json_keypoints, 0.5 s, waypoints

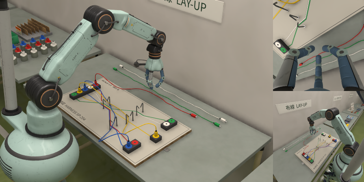R 542 -72 108, -12 -6 -99, 89 44 -13, 26, tips 0 -21 147, 18 10 147, -18 11 146. Base. Camera -582 -1177 1044, 57 63 -52, 73 -68 -1
{"arm": {"points": [555.8, -65.2, 226.8, 521.5, -82.1, 110.8, 562.2, -62.2, 104.8], "thumb": [0.0, -20.6, 147.2], "index": [18.1, 10.4, 147.1], "middle": [-18.1, 10.7, 146.2]}, "base": [0.0, 0.0, 0.000]}

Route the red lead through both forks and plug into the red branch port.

{"arm": {"points": [591.9, -179.7, 190.6, 577.0, -221.5, 76.8, 593.1, -179.4, 68.5], "thumb": [0.0, -20.7, 147.2], "index": [18.0, 10.4, 147.2], "middle": [-18.6, 11.5, 146.6]}, "base": [0.1, 0.1, 0.000]}
